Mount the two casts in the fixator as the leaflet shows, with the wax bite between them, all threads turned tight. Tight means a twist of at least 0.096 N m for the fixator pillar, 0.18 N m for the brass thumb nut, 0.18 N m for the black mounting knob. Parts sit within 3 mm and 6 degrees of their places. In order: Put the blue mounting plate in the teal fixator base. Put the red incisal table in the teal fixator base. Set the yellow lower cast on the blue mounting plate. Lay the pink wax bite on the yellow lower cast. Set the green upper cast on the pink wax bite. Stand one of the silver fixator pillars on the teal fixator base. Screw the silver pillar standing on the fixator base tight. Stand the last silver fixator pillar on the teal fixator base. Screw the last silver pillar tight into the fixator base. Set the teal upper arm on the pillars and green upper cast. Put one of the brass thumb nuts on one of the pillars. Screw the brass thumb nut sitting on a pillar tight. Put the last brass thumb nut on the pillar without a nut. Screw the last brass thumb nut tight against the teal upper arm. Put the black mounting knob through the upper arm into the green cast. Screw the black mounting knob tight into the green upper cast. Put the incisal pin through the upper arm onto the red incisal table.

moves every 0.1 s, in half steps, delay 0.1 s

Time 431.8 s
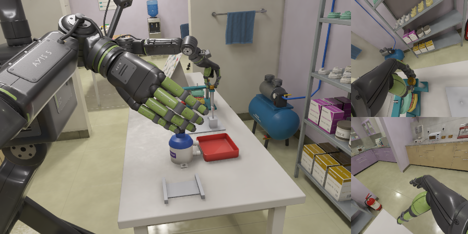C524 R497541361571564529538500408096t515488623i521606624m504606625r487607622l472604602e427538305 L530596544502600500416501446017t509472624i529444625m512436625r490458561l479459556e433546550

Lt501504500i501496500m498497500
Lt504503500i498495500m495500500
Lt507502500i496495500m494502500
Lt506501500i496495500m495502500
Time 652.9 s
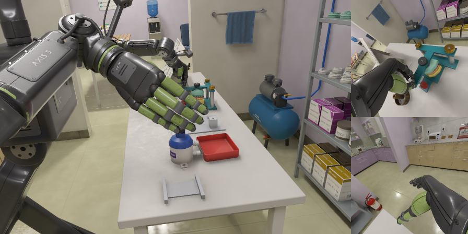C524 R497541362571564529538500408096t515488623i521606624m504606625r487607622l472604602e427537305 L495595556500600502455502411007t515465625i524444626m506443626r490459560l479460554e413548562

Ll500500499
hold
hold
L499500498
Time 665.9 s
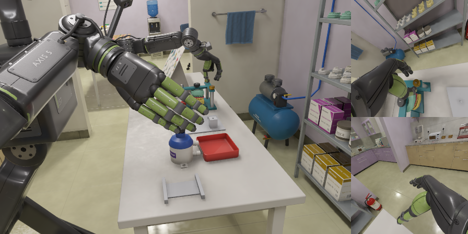C524 R497541362571564529538500408096t515488623i521606624m504606625r487607622l472604602e427538305 L530588544500600500416500446038t515479624i524427625m506427626r490460566l479461560e435547549

hold
L497518500
L496538501
L496540501
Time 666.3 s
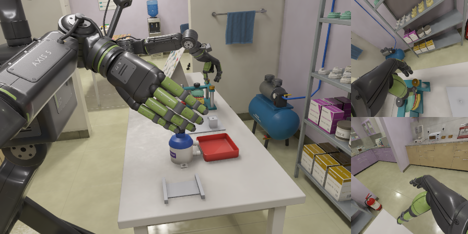C524 R496541361571564529538500408096t515488623i521606624m504606625r487607622l472604602e427538305 L530591544500600500416500446038t515479624i524427625m506427626r490460566l479461560e435548549

L498526501
L500512500
L499502498
hold
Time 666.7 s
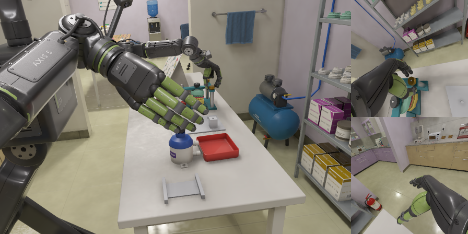C524 R497541362571564529538500408096t515488623i521606624m504606625r487607622l472604602e427538305 L530597544500600500416500446038t515479624i524427625m506427626r490460566l479461560e434551549

hold
Lt500495500i500505500m500505500
hold
L496498501t500495500i500505500m500506500
Lt500495500i500505500m500506500
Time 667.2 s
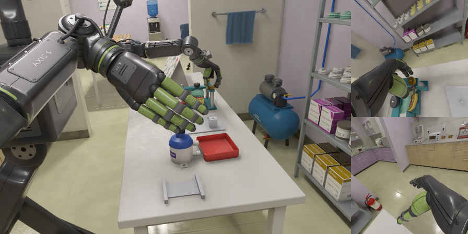C524 R497541362571564529538500408096t515488623i521606624m504606625r487607622l472604602e427538305 L530596544500600500416500446030t515476624i524431625m506430626r490460566l479461560e434551549

Lt500496500i500505500m500506500
Lt500496500i500505500m500506500
Lt500501500i500506500m500506500
Lt500496499i499502499m500502499
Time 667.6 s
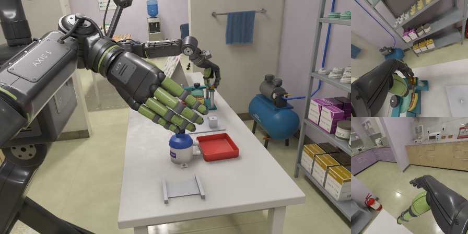C524 R497541362571564529538500408096t515488623i521606624m504606625r487607622l472604602e427538305 L530596545500600500416500446020t515472625i524436626m506437626r490460566l479461560e434551549

Lt501489497i499504498m500504497r500500498l500499498
Lt502482494i499506497m500506496r500500497l501500497
Lt502482495i499508498m499507497l501500497
Lm499508497r500500497l501499497
Lr500500497l501500497
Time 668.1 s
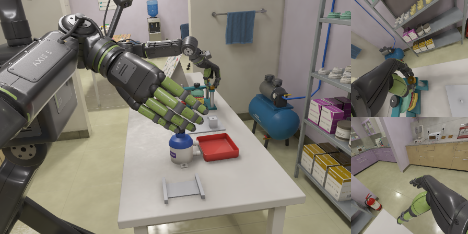C524 R497541362571564529538500408096t515488623i521606624m504606625r487607622l472604602e427538305 L530597544500600500416500446018t515470624i524437625m506438625r490460563l479461557e434551549

Ll500500498
Lr499500497l500500498
L500496500499502498500t501482494i498509497l500500498
L500496500499508498500t502481494m500509497r500499497l500499498
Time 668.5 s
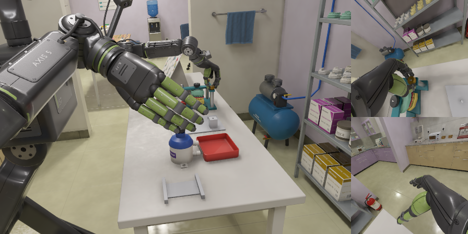C524 R497541362571564529538500408096t515488623i521606624m504606625r487607622l472604602e427538305 L530597544500600500416500446018t515470624i524437625m506438625r490460559l479460554e434551549

L497496500502514499500r500499498
L497496500502516499500i499509497l500499499
L500496500500516500500
L499496498500516500500t500480494m500508496r500499499l500499499
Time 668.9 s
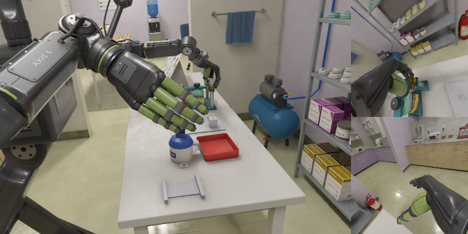C524 R497541362571564529538500408096t515488623i521606624m504606625r487607622l472604602e427538305 L530597545500600500411501455017t517471624i524437625m506439625r490459557l479459552e433551550

L499496498500516500500
L499496498500510500500
Lt497481494m500507497r499498499
hold
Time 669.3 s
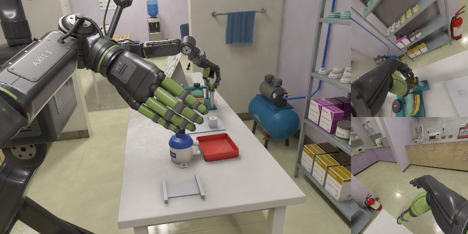C524 R497541362571564529538500408096t515488623i521606624m504606625r487607622l472604602e427538305 L530597545500600500407500463017t518471624i524437625m506439625r490457556l478458551e432551551

hold
L499496498500508500500t498471489i498514495m500511495e498494501
L499496498500516500500t499467486i497517494m500513494e497494503
L499496498500518497500t499465485i497518493m500515493
L499496498500516497500
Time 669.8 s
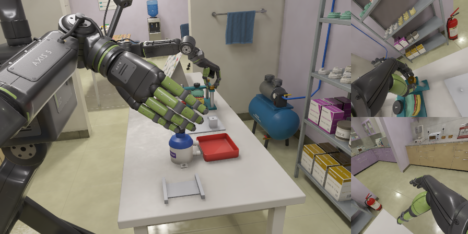C524 R497541362571564529538500408096t515488623i521606624m504606625r487607622l472604602e427537305 L530597545500600500405500469017t518470624i523437625m506440625r490457556l478458551e431551551

L500496497500510500500t498465484m499514493
hold
hold
L499496496
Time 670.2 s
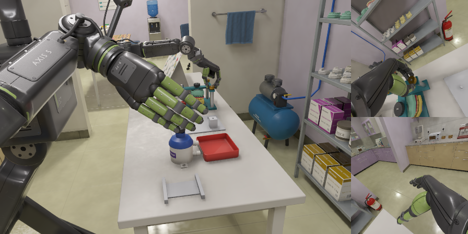C524 R496541362571564529538500408096t515488623i521606624m504606625r487607622l472604602e427537305 L530597545500600500403500475015t514469624i523437625m505441625r490457556l478458551e431551552

hold
L499496496500508500500
L499496496500514500500
L499496496500516500500
L499496496500516500500
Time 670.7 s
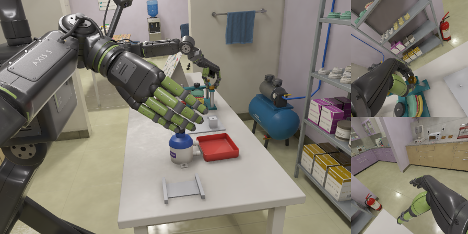C524 R497541362571564529538500408096t515488623i521606624m504606625r487607622l472604602e427537305 L530597545500600500402500479015t514469624i523436625m505441625r490457556l478458551e430551552

L499496496499512498500i498520492m500512494
hold
hold
L501496494500508500500
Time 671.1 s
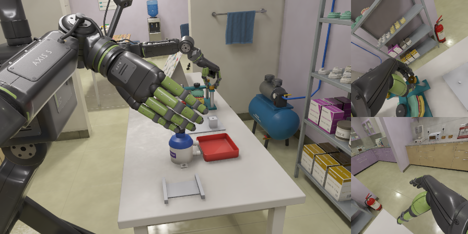C524 R497541362571564529538500408096t515488623i521606624m504606625r487607622l472604602e427537305 L530597545501600500401500486015t515469624i525437625m505442624r490457556l478458551e430551552

L501496494502514499500
hold
L501494494500504500500
hold
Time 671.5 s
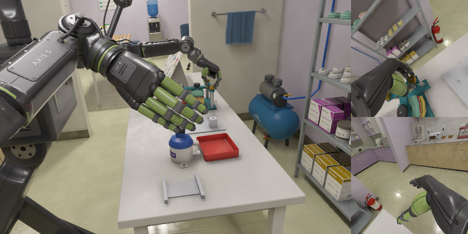C524 R496541362571564529538500408096t515488623i521606624m504606625r487607622l472604602e427537305 L530597545501600500400501492015t515469624i526437625m505442624r490457556l478458551e430551552

hold
L499498498500500500500
hold
hold
hold
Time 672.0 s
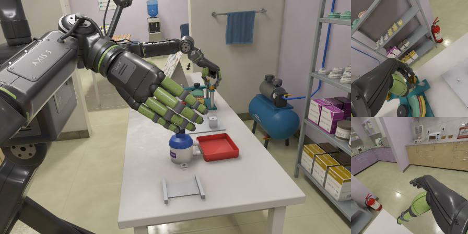C524 R496541362571564529538500408096t515488623i521606624m504606625r487607622l472604602e427537305 L530597545500600500400500492015t515469624i526437625m505442624r490457556l478458551e430551552

Lt500479493i496512496m500507497
Lt500496499i499502499m500501499
Lt500502500i500498500m500498500
Lt499503500i501497500m500496500
Lt499507499i501493500m500491500r500501501l500501501
Lt499509499i499491500m501487500
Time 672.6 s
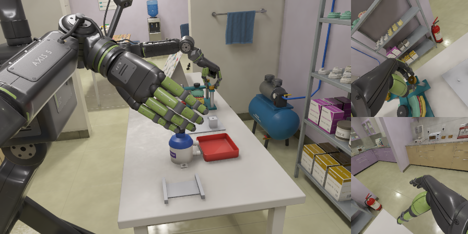C524 R497541362571564529538500408096t515488623i521606624m504606625r487607622l472604602e427537305 L530597545500600500400500492020t516472624i526435625m505439625r490457556l478458551e430551552

Lt500506500i498495500r500502506l501502505
Lt500502501m501495501r500501504l501501504
L496498501m501500501r500501503l501502504
Lt500499500i499500500r500501505l500500504
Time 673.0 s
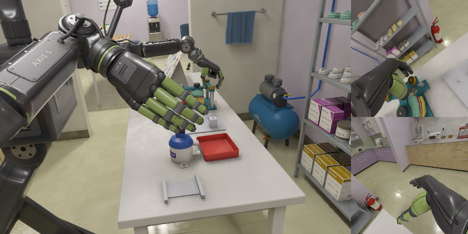C524 R497541362571564529538500408096t515488623i521606624m504606625r487607622l472604602e426537305 L530597545500600500400500492038t515480624i525427625m506427625r490459560l478460555e430551552

hold
Lr500500504l501500502
Ll501500501
L499496498t500495500i500505500m500506500
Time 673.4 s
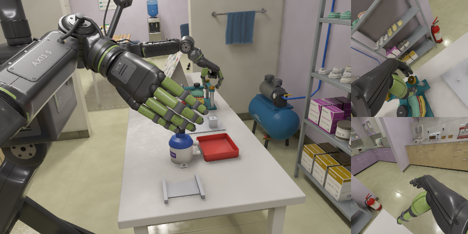C524 R497541362571564529538500408096t515488623i521606624m504606625r487607622l472604602e427537305 L530597545500600500400500492036t515479624i524428625m507428626r490460566l479461559e430551552

L501494494500502500500
L501494494i500505500m500506500
Lt500496500i500505500m500506500
Lt500496500i500505500m500506500
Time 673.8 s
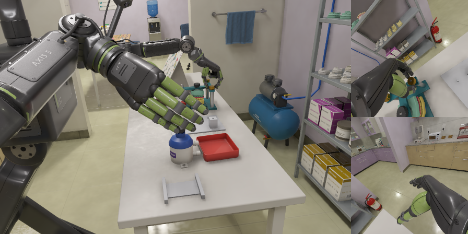C524 R497541362571564529538500408096t515488623i521606624m504606625r487607622l472604602e427537305 L530596544500600500400500493025t515474624i524433625m507434626r490460566l479461559e430551552

Lt500496500i500505500m500506500
Lt500501500i500505500m500501499
Li500505500
Lt500495499i500501499m499504498
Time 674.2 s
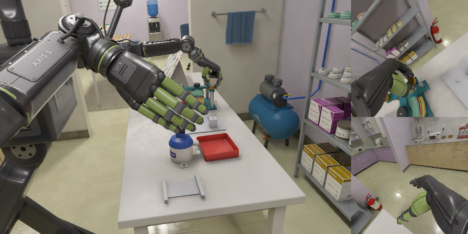C524 R497541362571564529538500408096t515488623i521606624m504606625r487607622l472604602e427537305 L530596544500600500400500493021t515474625i524438626m507437626r490460566l479461559e430551552

Lt501488498i499504499m499508498r500500498l500500499
L496498498t501485497i499505498m499509498r500500497l501500497
Lt501487497i499506498m500508497
Lm500509497r500500497l501500497
Lm500509496r500500497
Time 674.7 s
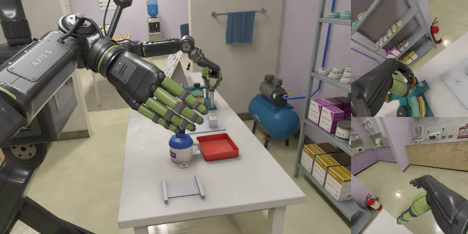C524 R497541362571564529538500408096t515488623i521606624m504606625r487607622l472604602e426537305 L530596544500600500400500493018t515472625i524439625m506438626r490460563l479461557e430551552

Lt501487496i499506498l500500498
Lr500500497l500500498
L497498500500502500500t502480494i498509497m500512495l500499498
L497498500500510500500t503470489i497514495m499517492r500499498l500499498
L499498498499516498500t503467487i497516494m499518491r500499498
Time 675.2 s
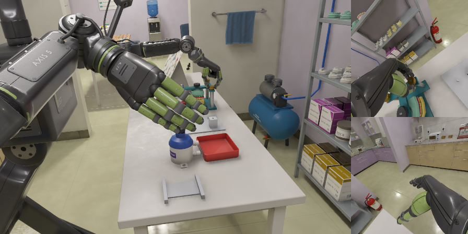C524 R497541362571564529538500408096t515488623i521606624m504606625r487607622l472604602e426537305 L530596544500600500400500494018t515471624i524439625m506438626r490460559l479460554e430551552

L499496498499516498500l500499498
L499496498502516499500t502469487i498515494r500499498
L499496498502518499500l500499499
L497496497500514500500t501468486r500499499
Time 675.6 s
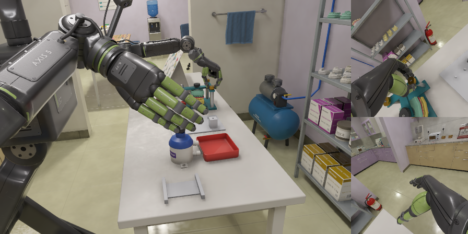C524 R497541362571564529538500408096t515488623i521606624m504606625r487607622l472604602e427537305 L530596544500600500400500505017t517471624i523439625m506439626r490459557l478459551e431552552

L497496497500508500500t499468486r499498499
Li497516494
hold
hold
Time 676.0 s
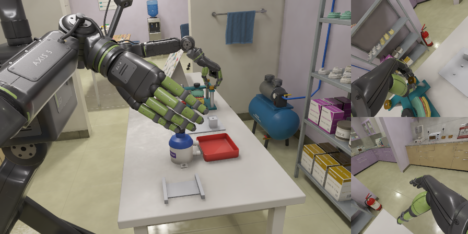C524 R497541362571564529538500408096t515488623i521606624m504606625r487607622l472604602e427537305 L530596544500600500401500512016t518470624i524439625m506439626r490457556l478458551e431552551

L499496496500508500500
L499496496500514500500
L497496497499516498500t497468486i498517493m499518491
L497496497499516498500
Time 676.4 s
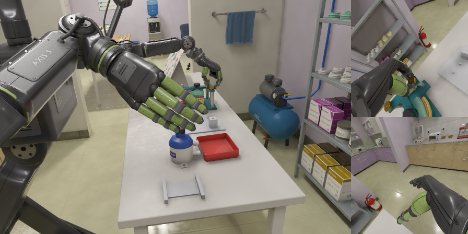C524 R497541362571564529538500408096t515488623i521606624m504606625r487607622l472604602e427537305 L530596544500600500402500518016t519470624i523438625m506440626r489457556l478458551e431552551

L499496496500510500500
Lt494468486m499517491
hold
hold
L496496495500506500500t494467485
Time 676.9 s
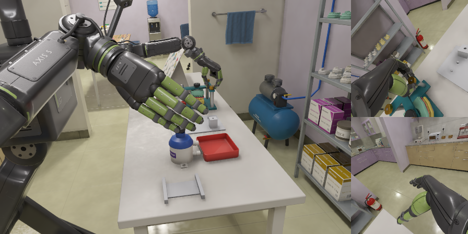C524 R497541362571564529538500408096t515488623i521606624m504606625r487607622l472604602e427537305 L530596544500600500403500524016t519471624i525439625m506440625r489457556l478458551e432552551

L496496495500510500500i496516494
L497496497500508500500t493467486
hold
hold
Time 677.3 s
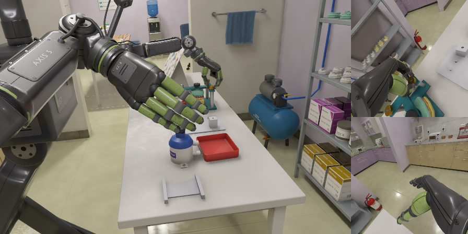C524 R497541362571564529538500408096t515488623i521606624m504606625r487607622l472604602e426537305 L530596544500600500404500528016t519470624i524439625m506440625r489457556l478458551e432552550

Lt497475491i498513495m500513493
Lt497491498i500505499m500505498
Lt500501500i500499500m500499500
Lt499503500i500497500m500497500
Lt499504500i500495500m500495500
Lt497509500i500490500m500487500r500502504l500501504
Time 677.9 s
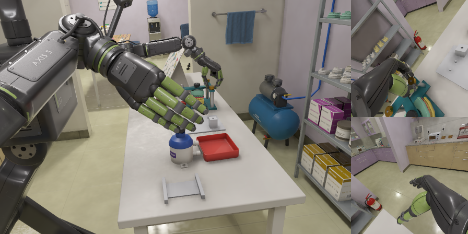C524 R497541362571564529538500408096t515488623i521606624m504606625r487607622l472604602e426537305 L530596544500600500404500528022t520474624i523436625m506437626r489457556l478458551e433552550

L497498500t496507500i500492500m501489500r500501503l500501503
Lt496503500m501494500r500502506l501502506
Lt498499500i500499500r500500504l501500503
Lr500500504l500500503
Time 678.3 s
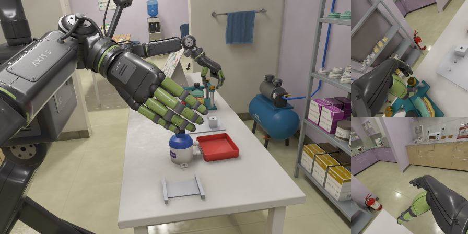C524 R497541362571564529538500408096t515488623i521606624m504606625r487607622l472604602e426537305 L530596544500600500404500528038t516480625i523427625m506427626r490459561l478460556e433552550

Lr500500502l500500502
Lr500500502
Lt499500500
Lr500500501l501500501
Lr500501501
L497494500
L497474500r500501501
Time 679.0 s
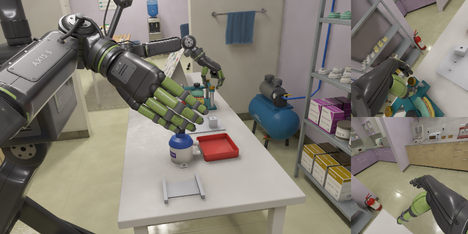C524 R497541362571564529538500408096t515488623i521606624m504606625r487607622l472604602e427537305 L530596544500600500404500528037t515479625i523427625m506427626r490459565l479460559e433552550

L497452500500498500500
L490440498494488499500
L482438497489476499500l500501500
L473444496486470496500e467480526
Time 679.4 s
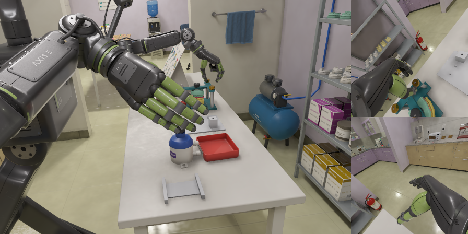C524 R497541362571564529538500408096t515488623i521606624m504606625r487607622l472604602e427537305 L529586544501600497402501522037t515479625i523427626m506427626r490460566l479460559e432549551

L467452494485468494500e455482531
L465454492482468494500
L464456490482468494500
L464458490482468491500
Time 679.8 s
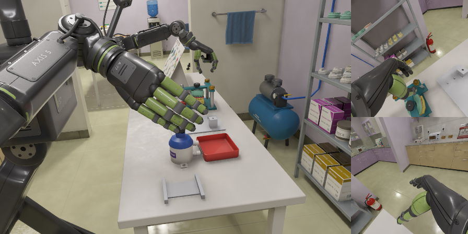C524 R496541362571564529538500408096t515488623i521606624m504606625r487607622l472604602e426537305 L523575542507599486400507497037t515479625i523427626m506427626r490460566l478461559e423546557

L464458490482468491500
L463458492481468489500
L463458492481470489500
L464460490482470487500
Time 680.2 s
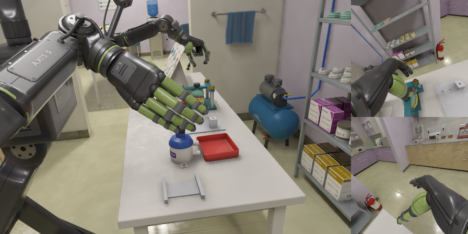C524 R497541362571564529538500408096t515488623i521606624m504606625r487607622l472604602e427537305 L515566539520595477405513471037t515479625i523427625m506427626r490460566l478461559e412544562

L464458490482470487500
L461460490482470487500
L460460489482470484500
L460462489483472483500
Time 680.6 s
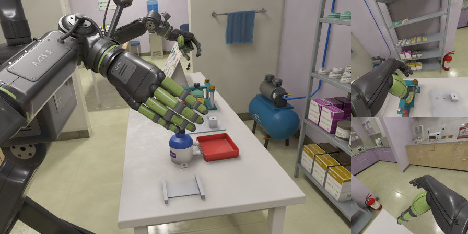C524 R497541362571564529538500408096t515488623i521606624m504606625r487607622l472604602e427537305 L508557537536589471416517448037t515479625i523427625m506427626r490460566l478461559e403543565

L460464489483472483500
L459468487483472483500
L457468488484472480500
L454470488484474480500
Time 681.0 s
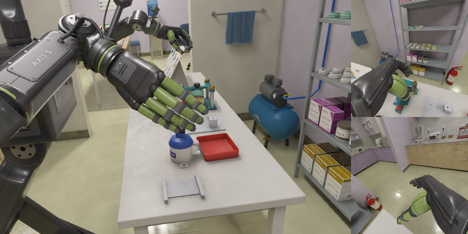C524 R497541362571564529538500408096t515488623i521606624m504606625r487607622l472604602e427537305 L500549534555578471433521429037t515479625i523427626m506427626r490460566l478461559e394542567

L453474486483474483500
L452476485482470491500
L450482486479470499500
L449488484478470502500
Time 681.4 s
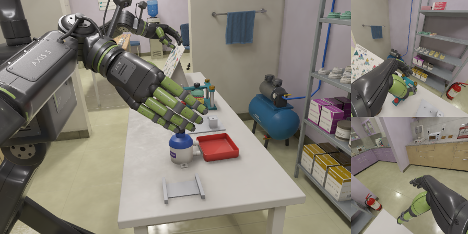C524 R496541362571564529538500408096t515488623i521606624m504606625r487607622l472604602e427537305 L490543532569568475452517414037t515479625i523427625m506427626r490460566l478461559e389541567

L446496484480468503500
L443498484481468505500
L447500489485468504500
L460500499492474499500
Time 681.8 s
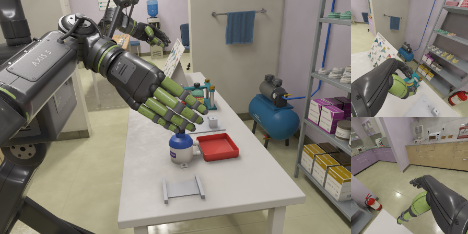C524 R496541362571564529538500408096t515488623i521606624m504606625r487607622l472604602e427537305 L479542529573566483475503403037t515479625i523427625m506427626r490460566l478461559e392540567

L478500508495482497500
L491500508497490497500
hold
hold
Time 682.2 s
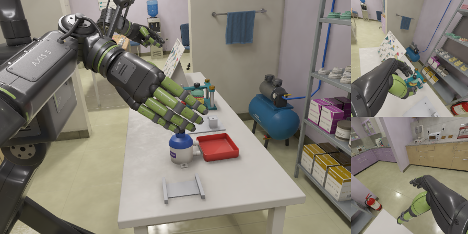C524 R496541362571564529538500408096t515488623i521606624m504606625r487607622l472604602e427537305 L475542530576564490487500401037t515479625i523427626m506427626r490460566l478461559e394540567

hold
hold
L497498500
hold
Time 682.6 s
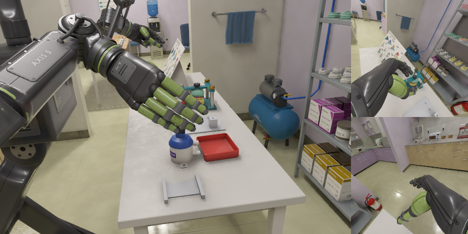C524 R496541362571564529538500408096t515488623i521606624m504606625r487607622l472604602e427537305 L475542530576564490487500401037t515479625i523427625m506427626r490460566l478461559e394540567

hold
hold
hold
hold
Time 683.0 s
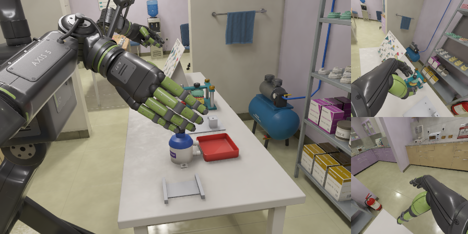C524 R496541362571564529538500408096t515488623i521606624m504606625r487607622l472604602e427537305 L474542530576564490487500401037t515479625i523427625m506427626r490460566l478461559e394540567

done
